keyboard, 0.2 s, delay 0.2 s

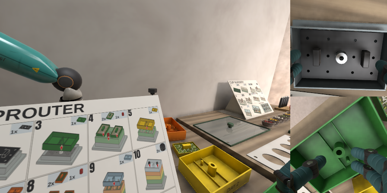R 321 236 135, 0 100 0, -98 0 19, 37, tips 0 -28 146, 12 26 147, -12 26 147. L -241 241 318, -5 99 13, 89 -1 45, 113, tips 0 66 146, 12 -64 147, -12 -64 147. Base. Camera 314, 0 20 98, 100 0 0

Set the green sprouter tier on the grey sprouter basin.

R> f12 x15 thumb 0 3 0 index 0 -3 0 middle 0 -3 0 L> a31 r20 s9 k2 l1
